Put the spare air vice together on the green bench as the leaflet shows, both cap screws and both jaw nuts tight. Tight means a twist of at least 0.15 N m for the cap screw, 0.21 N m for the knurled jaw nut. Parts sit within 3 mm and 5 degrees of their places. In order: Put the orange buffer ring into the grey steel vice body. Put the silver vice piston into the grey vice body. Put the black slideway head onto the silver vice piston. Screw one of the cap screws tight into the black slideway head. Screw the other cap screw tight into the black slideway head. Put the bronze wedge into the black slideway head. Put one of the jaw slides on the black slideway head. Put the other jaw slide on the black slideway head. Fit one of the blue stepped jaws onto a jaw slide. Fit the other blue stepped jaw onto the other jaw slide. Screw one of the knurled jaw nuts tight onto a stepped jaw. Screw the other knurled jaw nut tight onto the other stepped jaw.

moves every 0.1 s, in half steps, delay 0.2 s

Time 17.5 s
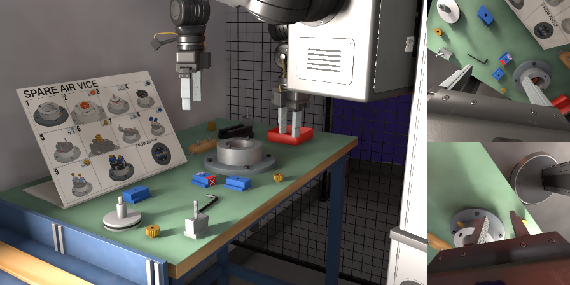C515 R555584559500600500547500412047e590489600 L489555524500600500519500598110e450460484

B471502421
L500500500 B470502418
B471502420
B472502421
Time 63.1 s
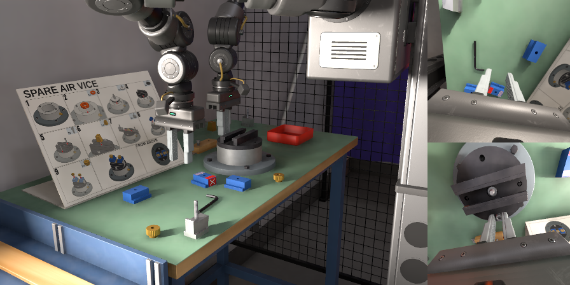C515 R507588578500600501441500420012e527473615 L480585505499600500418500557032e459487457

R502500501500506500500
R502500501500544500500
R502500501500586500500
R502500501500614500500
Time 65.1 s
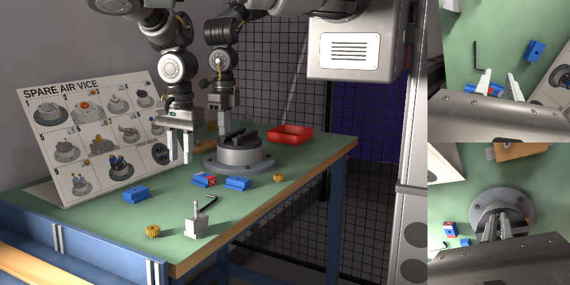C515 R507588578500600500562500579010e531493627 L480585505500600500418500557032e459487457

R501500503500622500500
R501500503500620500500e498500499
R501500503500620500500e500492500
R501500503500620500500
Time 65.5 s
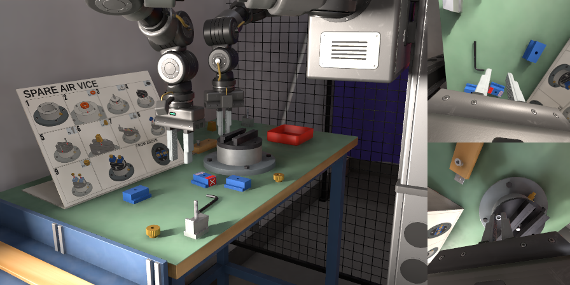C515 R507588577500600499599500510010e531494628 L480585505499600500418500557032e459487457

R501500503500622500500e497492497
R501500503500622500500
R503500503500620500500e500506500
R504500502500618500500e500512500
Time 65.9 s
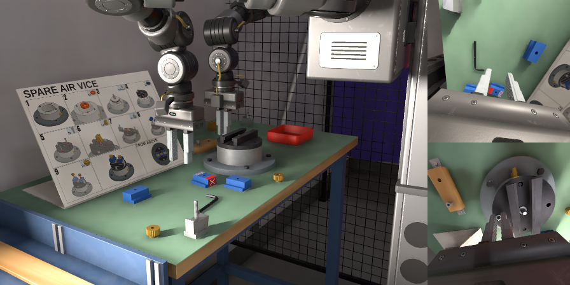C515 R507588578499600499576500435010e531494628 L480585505500600500418500557032e459487457

R504500502501612498500e496494494
R504500502501576498500
hold
hold
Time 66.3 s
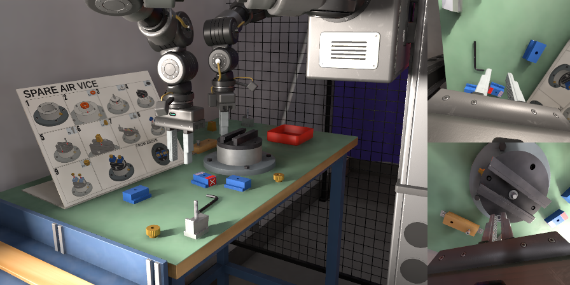C515 R507588578499600500511500401010e531494627 L480585505500600500418500557032e459487457

R504500502500500500500
hold
hold
R502500501500500500500
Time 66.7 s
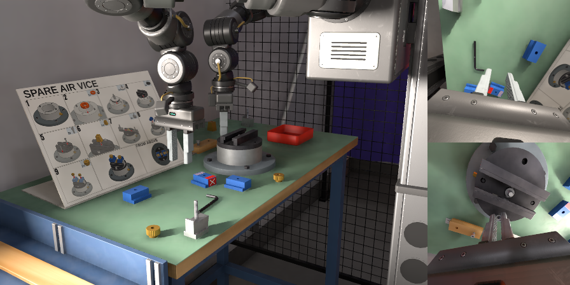C515 R507588578499600500503500400010e531494627 L480585505500600500418500557032e459487457

hold
hold
hold
R500500500500500500500
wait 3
R502500501500500500510
R502500501500500500509
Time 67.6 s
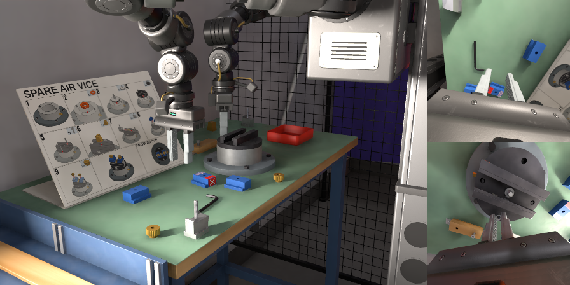C515 R507588578499600500502500400010e531494627 L480585505499600500418500557032e459487457

hold
hold
R500500500500488500500
R500500500500448500500
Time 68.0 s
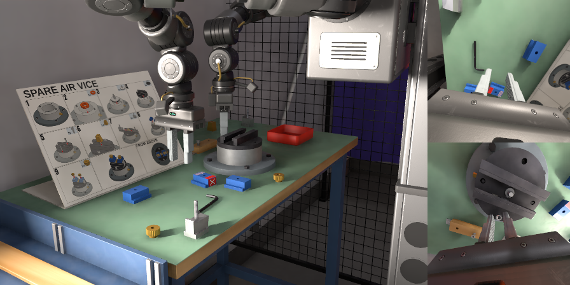C515 R507588578499600500502500400019e531494627 L480585505499600500418500557032e459487457

R503500499500408500500
R503500499500384500500e494474493
R503500499500378500500
R500498500500380500500
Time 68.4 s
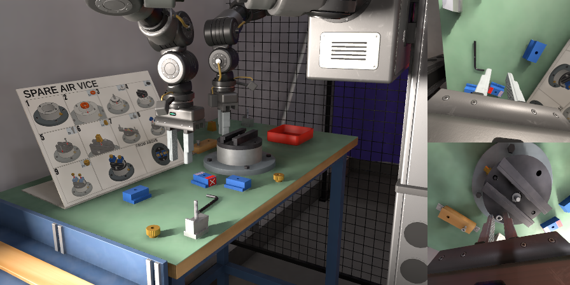C515 R507589578499600500541500409019e531493627 L480585505499600500418500557032e459487457

R502500501500380500500
R500500500500380500500e495476487
R500500500502380501500
R500498500500378500500
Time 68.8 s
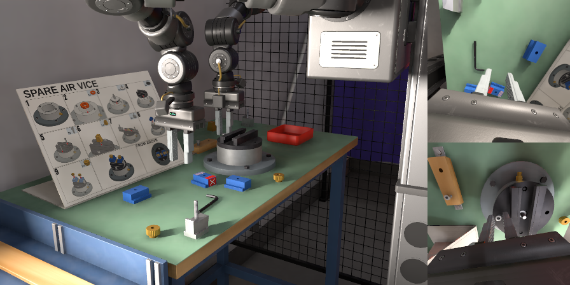C515 R507589578500600499594500466019e530488626 L480585505499600500418500557032e459487457

R500498500500380500500e495472482
R502500501500380500500
R502500501500380500500
R500498500500380500500e496474485
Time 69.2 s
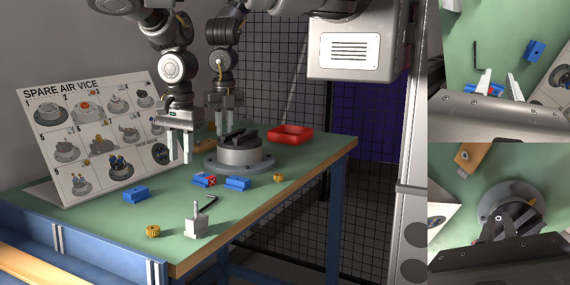C515 R507589578500600500590500544019e529483623 L480585505499600500418500557032e459487457

R500498500500380500500
R500500500500378500500
R500500500500378500500e499490493
R500500500500378500500
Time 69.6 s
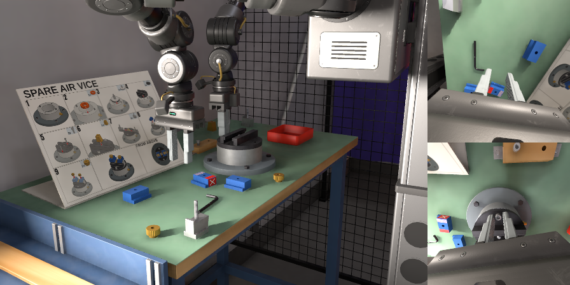C515 R507588578501600500531500595019e528478619 L480585505499600500418500557032e459487457

R502500501498380499500e501500503
R502500501498380499500
R500500500500380500500e499500497
R499500502500378500500e499502497
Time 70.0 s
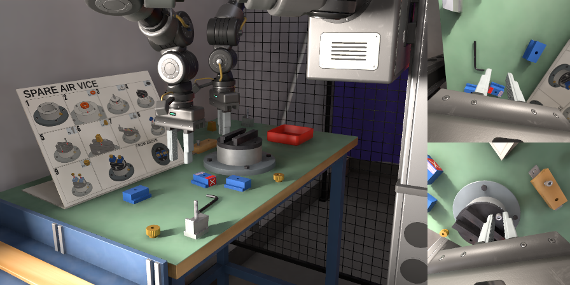C515 R507588578501600500452500588019e528477618 L480585505499600500418500557032e459487457

R500500500500378500500
R500500500500380500500e501502507
R500500500500380500500
R500500500500380500500e501506507
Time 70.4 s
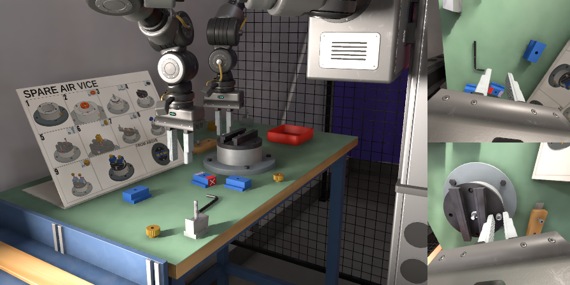C515 R507589578501600501404500526019e528476617 L480585505499600500418500557032e459487457

R500500500500380500500
R500500500500380500500
R500498500500390500500
R500498500500428500500
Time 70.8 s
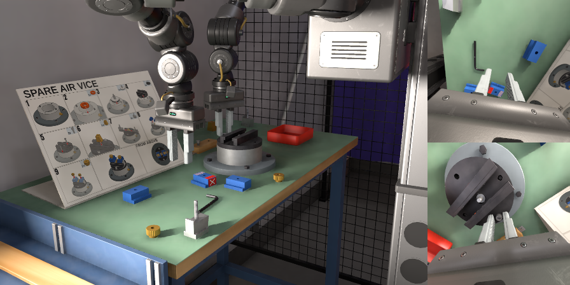C515 R507589578500600501414500449019e528477618 L480585505499600500418500557032e459487457

hold
hold
hold
hold
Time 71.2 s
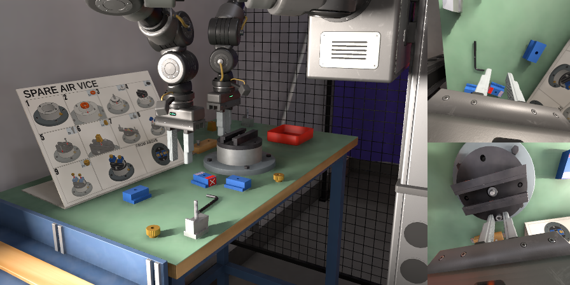C515 R507588578499600501442500418019e527474615 L480585505499600500418500557032e459487457

R500500500500500500481
hold
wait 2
R502500501
R502500501500528500500
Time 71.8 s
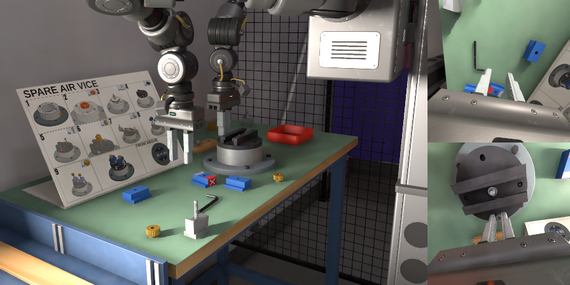C515 R507588578499600501442500418012e527474615 L480585505499600500418500557032e459487457

R502500501500572500500
R502500501500606500500
R502500501500618500500
R502500501500620500500
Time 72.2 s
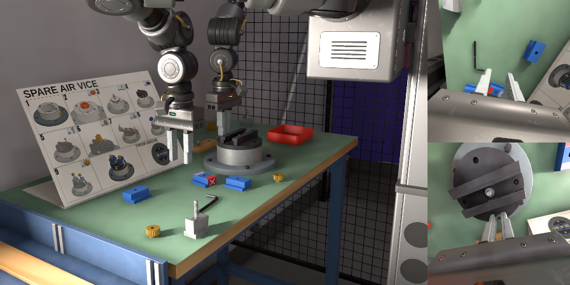C515 R507588578499600501428500431012e527475617 L480585505500600500418500557032e459487457

R502500501500620500500
R502500501500620500500
R502500501500620500500
R502500501500620500500e505522518
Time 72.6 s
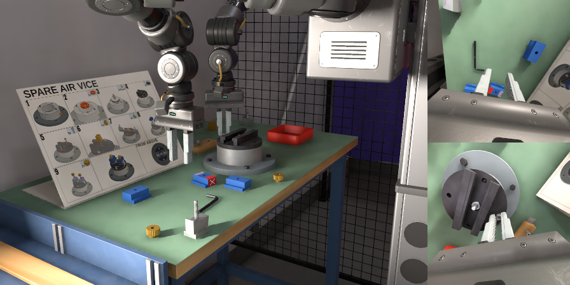C515 R507588578500600501400500504012e528481620 L480585505500600500418500557032e459487457

R502500501500620500500
R502500501500622500500
R502500501500620500500
R502500501500620500500
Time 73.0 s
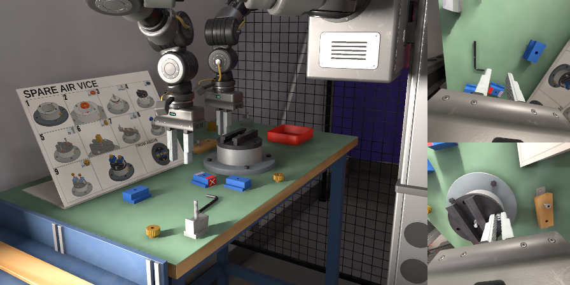C515 R507588578501600500433500575012e529486624 L480585505500600500418500557032e459487457

R502500501500620500500e504522511
R502500501500622500500
R502500501500622500500
R502500501500620500500
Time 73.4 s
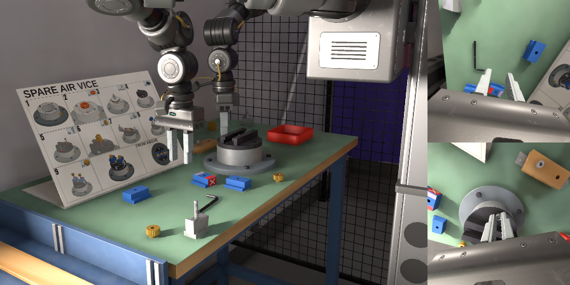C515 R507589578500600500507500600012e530491626 L480585505500600500418500557032e459487457

R502500501500620500500e500500500
R502500501500620500500
R502500501500620500500e500502500
R502500501500620500500e498500499
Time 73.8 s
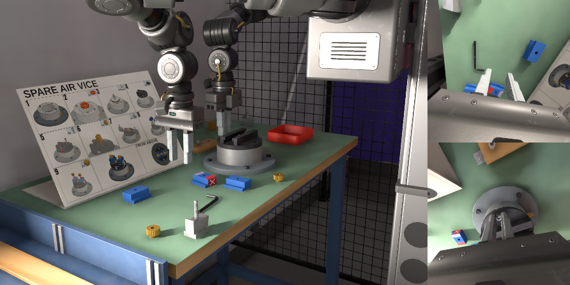C515 R507589578500600500577500564012e531494627 L480585505500600500418500557032e459487457

R502500501500620500500e500492500
R502500501500618500500
R502500501500620500500e500498500
R502500501500620500500e500500500
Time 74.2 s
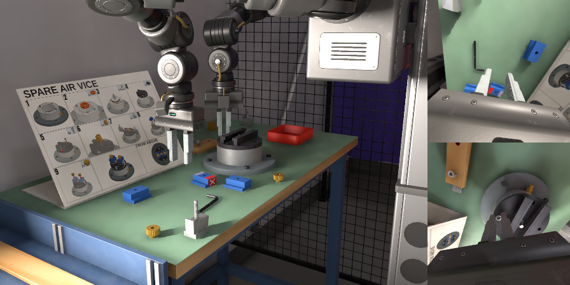C515 R507589578500600500599500488012e531494627 L480585505500600500418500557032e459487457

R502500501500620500500e500502500
R502500501500620500500e497496497
R502500501500620500500
R502500501500592500500e500504500
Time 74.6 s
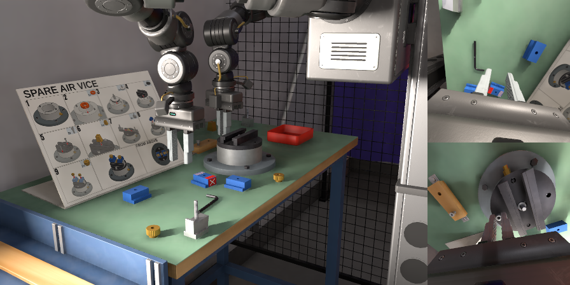C515 R507589578499600500561500421012e531495628 L480585505500600500418500557032e459487457

R502500501500550500500
hold
hold
R502500501500498500510
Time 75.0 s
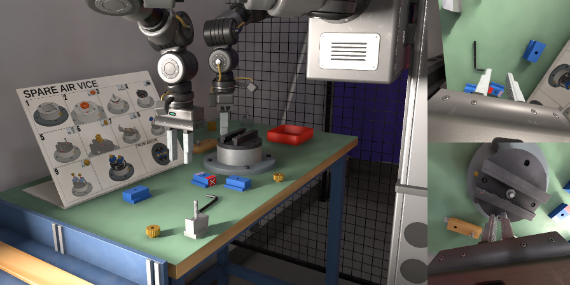C515 R507589578499600500504500400012e531495627 L480585505500600500418500557032e459487457

R502500501500498500507
hold
hold
hold
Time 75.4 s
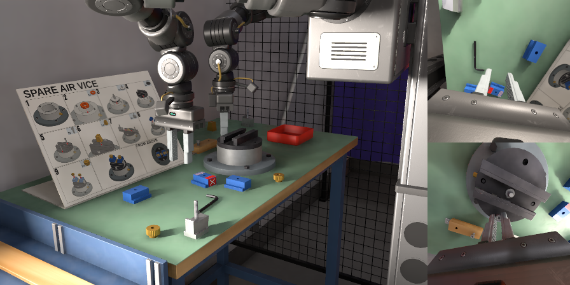C515 R507589578499600500504500400012e531495628 L480585505500600500418500557032e459487457

R500500500500472500500
R500500500500430500500
R500500500500394500500e492476492
R501500498500380500500
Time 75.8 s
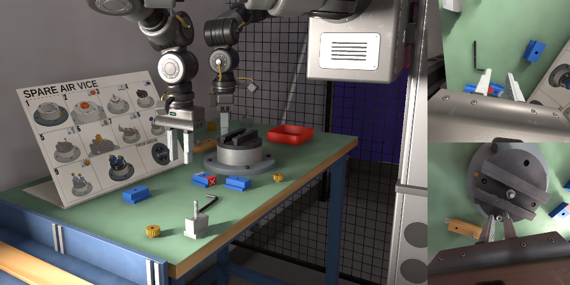C515 R507589578499600500508500400019e531495628 L480585505499600500418500557032e459487457

R501498498500380500500
R501498498500380500500
R500500500500380500500e495472491
R500500500500380500500
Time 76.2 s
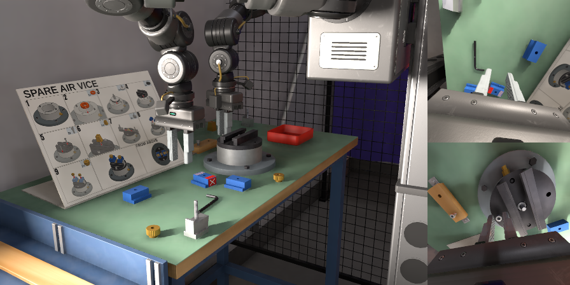C515 R507589578499600500567500425019e530491626 L480585505499600500418500557032e459487457

R499500502500380500500
R502500501500380500500e495474482
R500498500500380500500
R500498500500378500500
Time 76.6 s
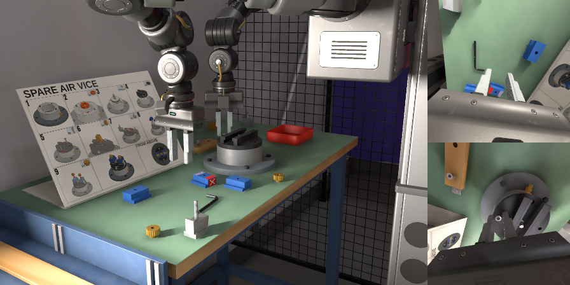C515 R507589578500600499600500506019e529486624 L480585505499600500418500557032e459487457

R500498500500378500500
R502500501500380500500e496474485
R502500501500380500500
R500500500500380500500
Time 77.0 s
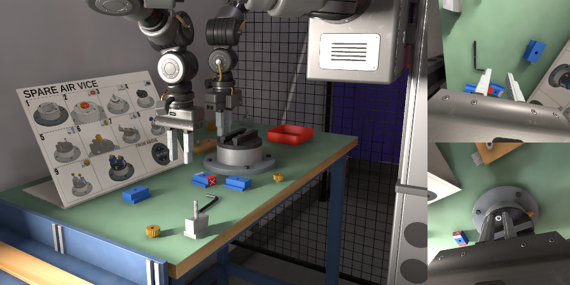C515 R507589578500600500565500576019e529481621 L480585505499600500418500557032e459487457

R500500500500380500500e498492490
R500500500498380499500
R500500500498380499500e501506507
R499500502500380500500
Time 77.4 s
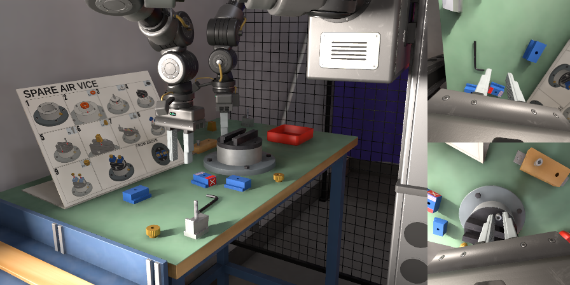C515 R507589578501600500490500600019e528477618 L480585505499600500418500557032e459487457

R500500500500382500500e501504507
R500500500500380500500
R501500498500380500500e501500503
R500500500500380500500e500498500
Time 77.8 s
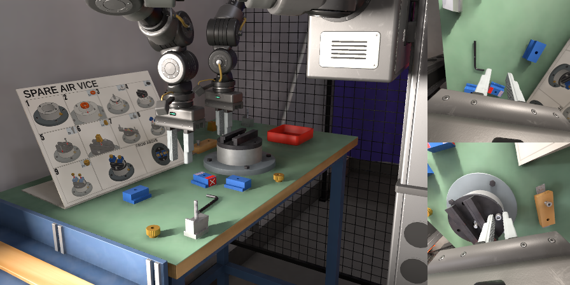C515 R507589578501600501422500562019e528477618 L480585506499600500418500557032e459487457

R502500501500378500500
R502500501500378500500e500502500
R500500500500380500500
R500500500498382499500
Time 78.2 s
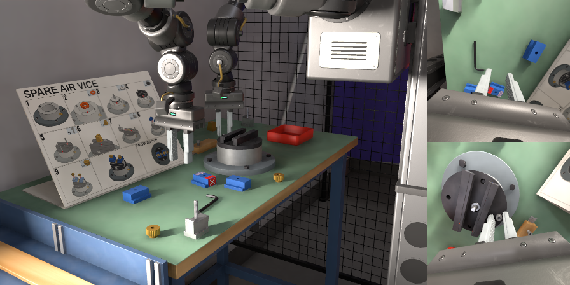C515 R507589578500600501401500487019e528477617 L480585505499600500418500557032e459487457

R500498500500408500500
R500498500500452500500
hold
hold
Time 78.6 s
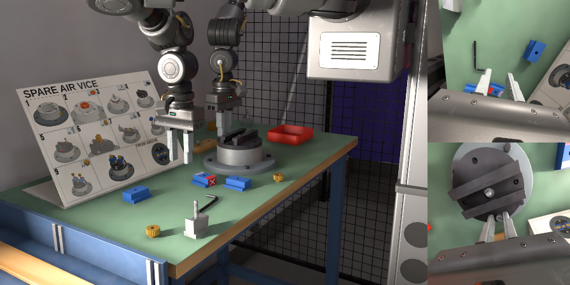C515 R507589578500600500437500423019e527475616 L480585505499600500418500557032e459487457

R500500500500500500500
hold
R500500500500500500481
hold
hold
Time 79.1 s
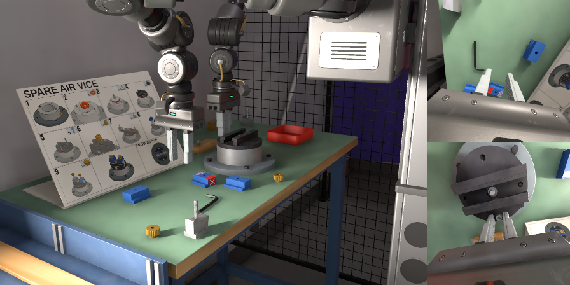C515 R507589578500600501442500419019e527475616 L480585505499600500418500557032e459487457

R502500501
R502500501500510500500
R502500501500548500500
R502500501500590500500
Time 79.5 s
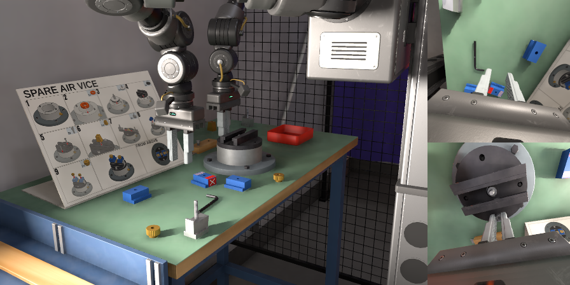C515 R507589578499600500442500419011e527475616 L480585505500600500418500557032e459487457

R502500501500614500500
R502500501500620500500
R502500501500620500500
R502500501500620500500
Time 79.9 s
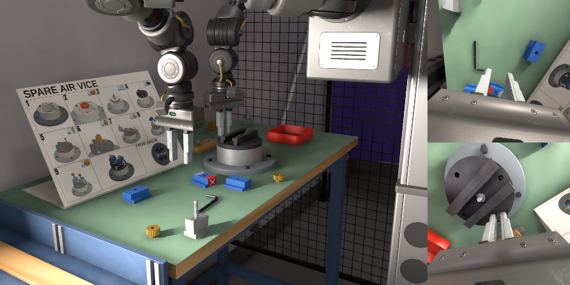C515 R507589578500600501407500464011e528478618 L480585505500600500418500557032e459487457

R502500501500620500500e504522515
R502500501500620500500
R502500501500622500500
R502500501500620500500
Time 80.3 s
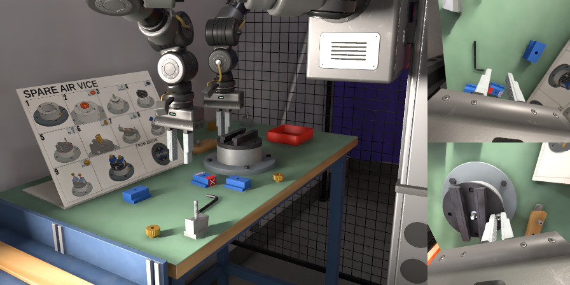C515 R507589578500600501410500543011e529483622 L480585505500600500418500557032e459487457

R502500501500620500500
R502500501500620500500e505524513
R502500501500620500500
R502500501500620500500
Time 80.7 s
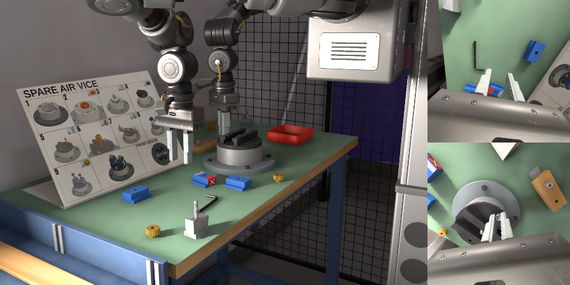C515 R507589578501600500459500591011e530488625 L480585505500600500418500557032e459487457

R502500501500622500500
R502500501500620500500e505522509
R502500501500620500500e504510506
R502500501500618500500e500494500
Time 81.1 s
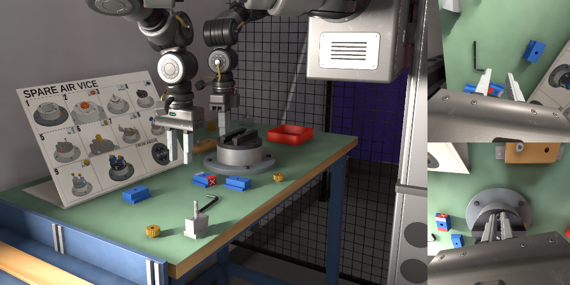C515 R507589578500600500547500588011e531493627 L480585505500600500418500557032e459487457

R502500501500622500500
R502500501500622500500e497496497
R502500501500620500500e497494497
R502500501500618500500
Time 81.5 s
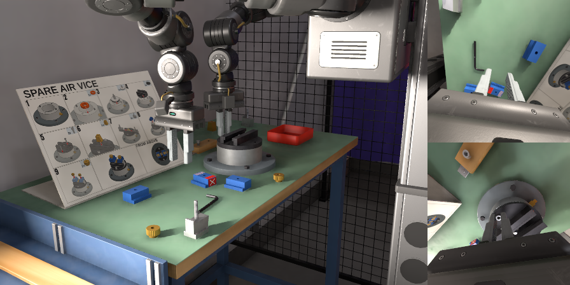C515 R507589578500600499596500528011e531494628 L480585505500600500418500557032e459487457

R502500501500620500500e500500500
R502500501500620500500e500500500
R502500501500620500500
R502500501500620500500e499494497
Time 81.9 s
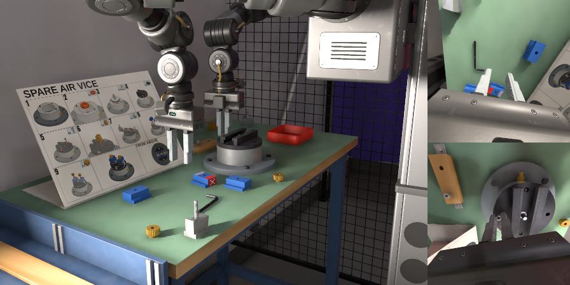C515 R507589578499600500587501451011e531495628 L480585505500600500418500557032e459487457

R502500501500622500500
R502500501500610500500e499502497
R502500501500572500500
R502500501498532499500
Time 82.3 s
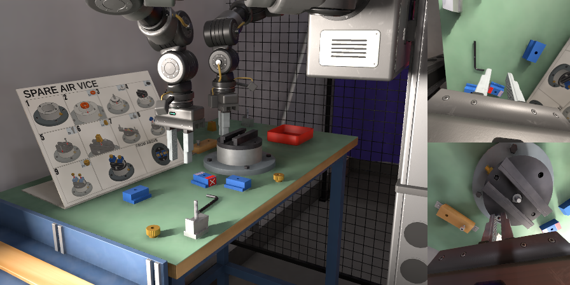C515 R507589578499600500525501403010e531494627 L480585505499600500418500557032e459486457

hold
hold
R502500501500498500510
R502500501500498500509
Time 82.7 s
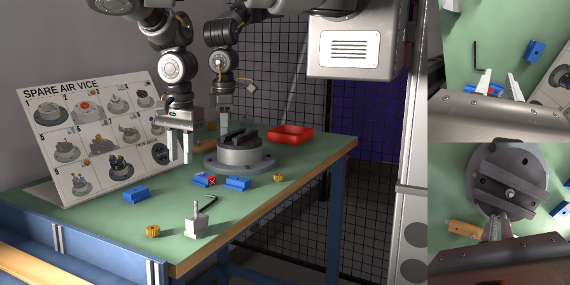C515 R507589578499600500502500400010e531495628 L480585505500600500418500557032e459487457

hold
hold
R500500500500490500500
R500500500500452500500
R500500500500412500500
